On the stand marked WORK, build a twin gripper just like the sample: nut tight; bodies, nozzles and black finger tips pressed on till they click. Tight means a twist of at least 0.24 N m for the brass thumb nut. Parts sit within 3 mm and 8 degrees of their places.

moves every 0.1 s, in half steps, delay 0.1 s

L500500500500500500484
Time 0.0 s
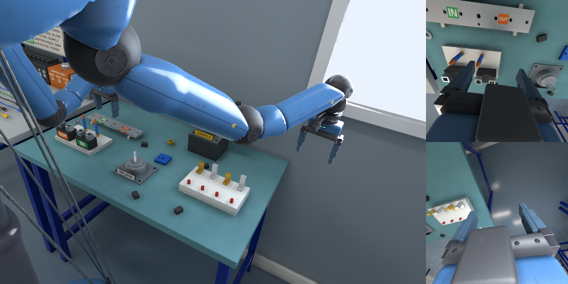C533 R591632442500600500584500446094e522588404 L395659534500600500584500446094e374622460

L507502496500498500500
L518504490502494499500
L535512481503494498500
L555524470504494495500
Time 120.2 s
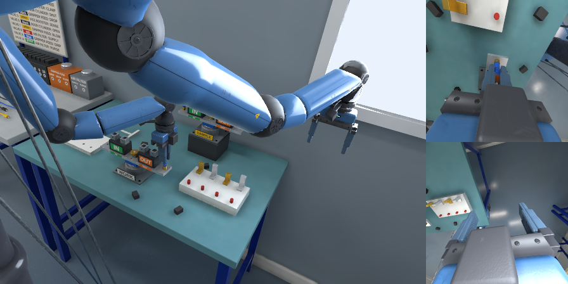C533 R596620438500600500588500453094e530576395 L466667467500600500454500411013e399611423

hold
L500500500
L500488500
L500472500
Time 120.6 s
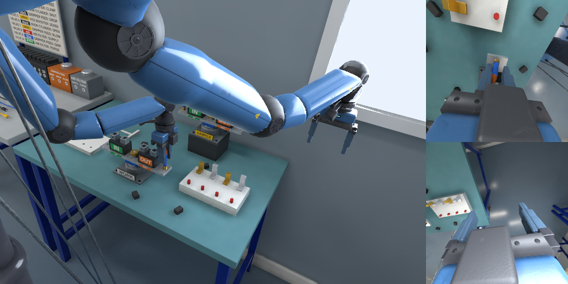C533 R596620438500600500588500453094e530576395 L466667467500600500454500411025e399611423

L500454500
L500442500500500500511
L500444500501502502500
L496456501499506503500
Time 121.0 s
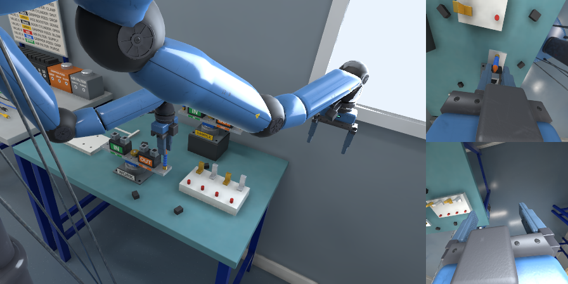C533 R596620439500600500588500453094e530576395 L467656467500600501453501412025e400611423

L479474512499506503500
L461490528501506502500
L436500545501508502500
L415506557500508500500
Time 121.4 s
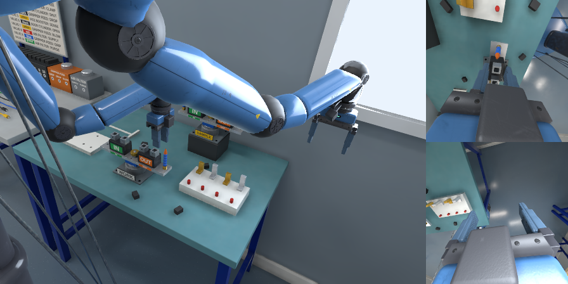C533 R596620438500600500588500453094e530576395 L461651471499600501449500414036e399611424

L410508560500508500500
L414508555501506502500
L435506544501504502500
L454506531501504502500
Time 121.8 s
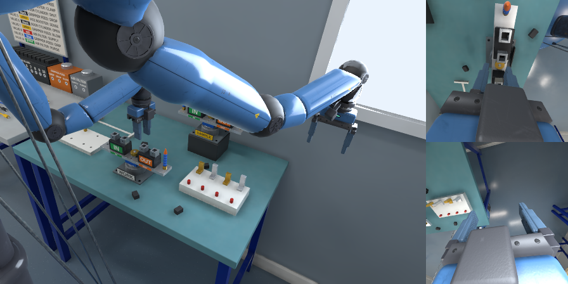C533 R596620439500600500588500453094e530576395 L441653484499600501444500417036e391613425

L459506528501504502500
L450506534502504499500
L431508549503506501500
L413510561501508502500
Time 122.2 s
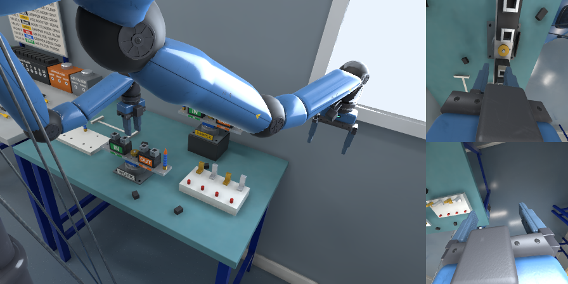C533 R596620438500600500588500453094e530576395 L431654491499600502442501419036e387614426

L403510568502510503500
L404510572502512503500
L405512574503512505500
L405510574506512506500
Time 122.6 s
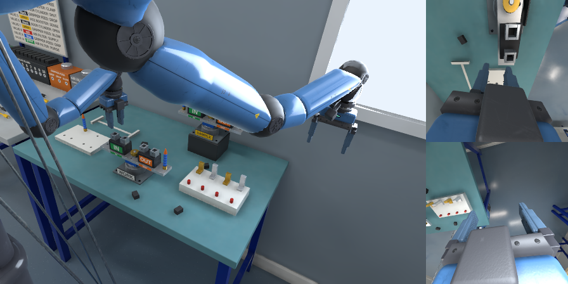C533 R596620439500600500588500453094e530576395 L410657506498600502435500424036e383613431

L408510571506514506500
L416508569506514506500
L435506554506512506500
L454504539505508504500
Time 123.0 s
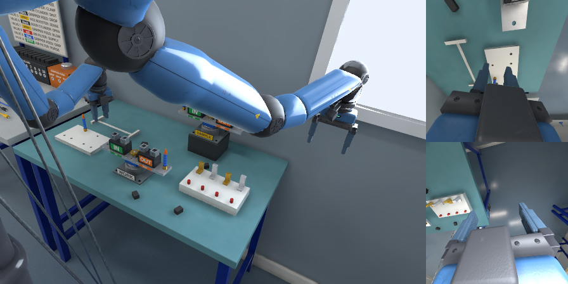C533 R596620439500600500588500453094e530576395 L390659521494600506428500431036e379611439

L462504533505506504500
L460504534505508504500
L445506547506512506500
L427510564507514507500
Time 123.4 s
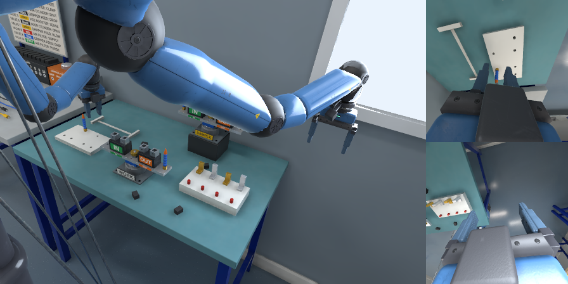C533 R596620439500600500588500453094e530576395 L381661529492599510423501436036e376609444

L424516566507516507500
L429518560506516506500
L451518542505512504500
L474516522505506504500
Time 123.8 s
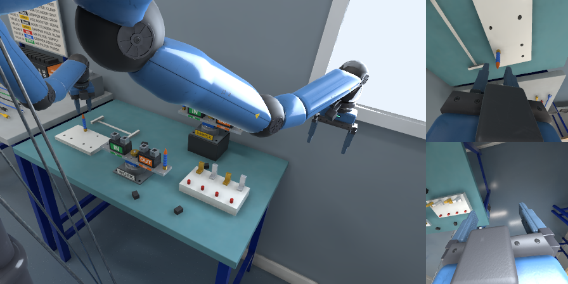C533 R596620439500600500588500453094e530576395 L365664543489598515417500445036e372604453

L490510507504502502500
L498502501
L502500499
hold
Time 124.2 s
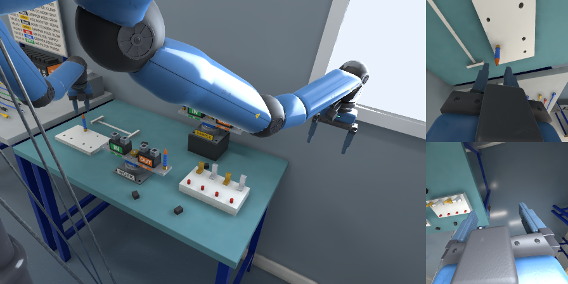C533 R596620438500600500588500453094e530576395 L363666545489598517416500446036e371603455

hold
hold
hold
L500514500
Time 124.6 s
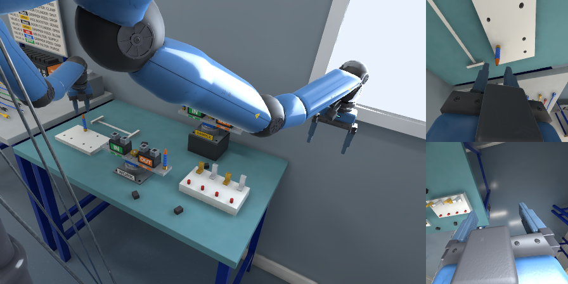C533 R596620439500600500588500453094e530576395 L363666545489598517416500446036e371603455

L500528500500502500500
L501544502
L501554502
L500548500
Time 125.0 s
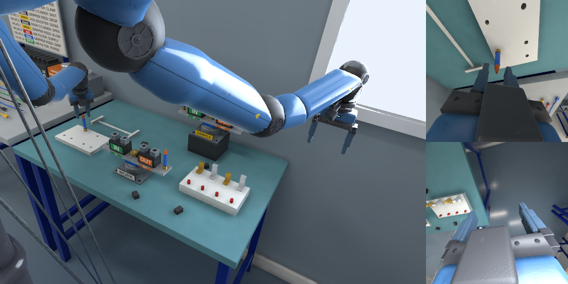C533 R596620438500600500588500453094e530576395 L363674545489598517415499447036e371602456

L499534498
L500516500
L500504500
hold
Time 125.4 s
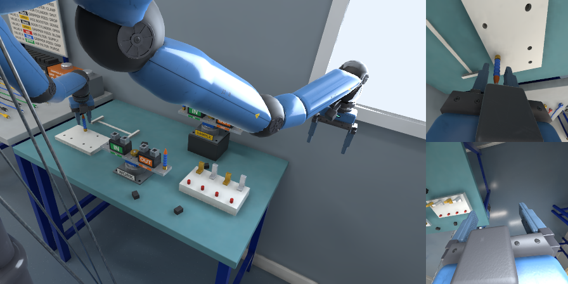C533 R596620439500600500588500453094e530576395 L363681545489598517415500447036e371600458

L501498497502500499464
hold
L500500500
hold
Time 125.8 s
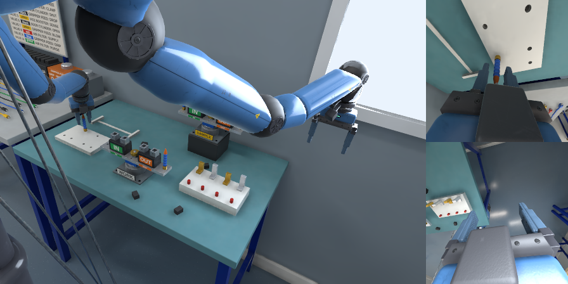C533 R596620439500600500588500453094e530576395 L363680545489598518415500447034e371601457

hold
hold
hold
hold
L500486500
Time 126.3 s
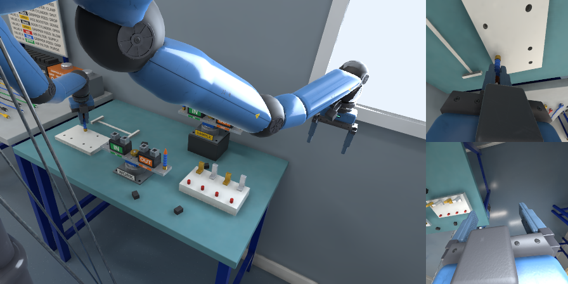C533 R596620439500600500588500453094e530576395 L363681545489598518415500447012e371601458

L500470500
L501454497498506501500
L506446491498510501500
L524448474499514498500
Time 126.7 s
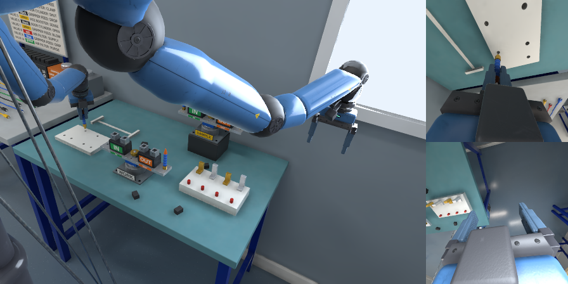C533 R596620439500600500588500453094e530576395 L363673545489598518414500450012e371602456

L539456454499518498500
L541468450500516500500
L539480457500512500500
L533488463500510500500
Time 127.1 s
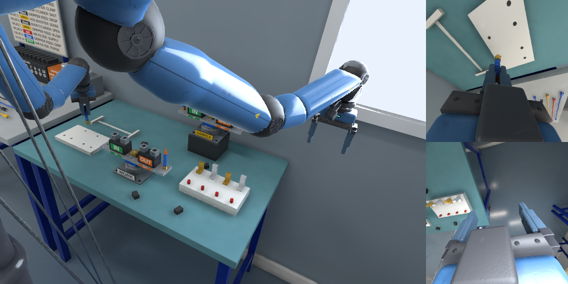C533 R596620439500600500588500453094e530576395 L371664536492598520408500460012e373608446

L531490464500510500500
L542486452499512498500
L558478436497516499500
L565474428498518501500
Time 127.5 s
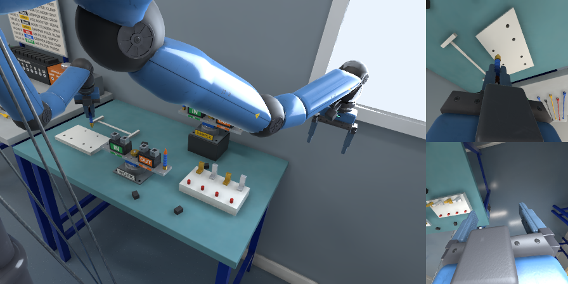C533 R596620439500600500588500453094e530576395 L380661526494598520405500468012e375612437

L563476429500518500500
L550482445500516500500
L535488462499512498500
L531492467499510498500
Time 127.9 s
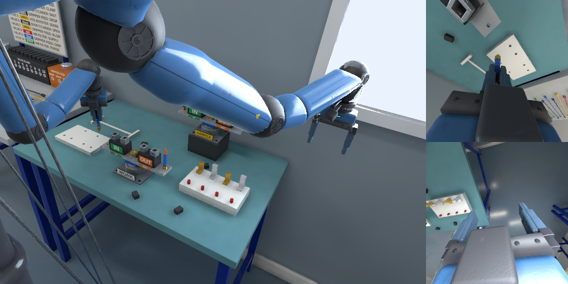C533 R596620438500600500588500453094e530576395 L393656513496598521402500481012e376615425

L535494462500510500500
L541504453500514500500
L542518452500518500500
L528526467500516500500
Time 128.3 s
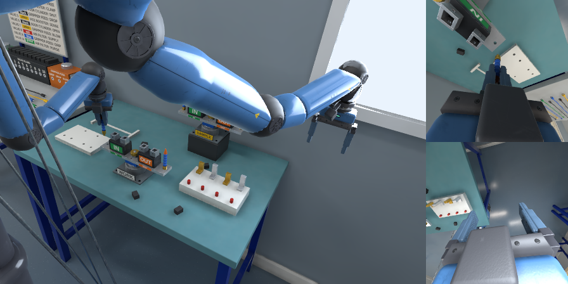C533 R596620439500600500588500453094e530576395 L401657504498598521400500490012e376616419

L513526487499510498500
L503518498
L498508501
hold
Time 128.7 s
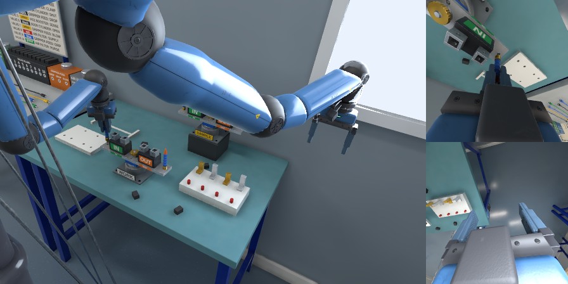C533 R596620438500600500588500453094e530576395 L404661500500598521400500497012e375617415

L500500500
hold
hold
hold
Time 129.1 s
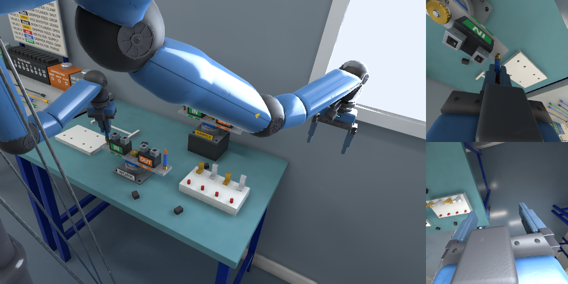C533 R596620439500600500588500453094e530576395 L404661501500598521400500497012e375617415

L498500501
hold
hold
L498502501501500502500
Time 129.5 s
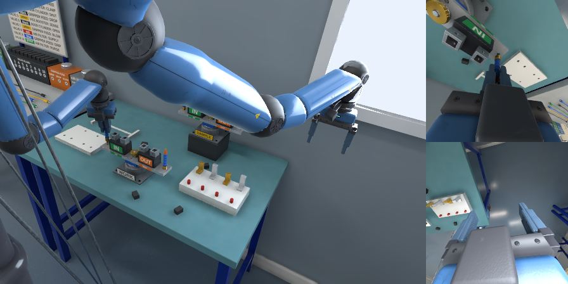C533 R596620439500600500588500453094e530576395 L404661501500598521400500497012e375617415

L497506502
L498512501
L500516500
L500520500
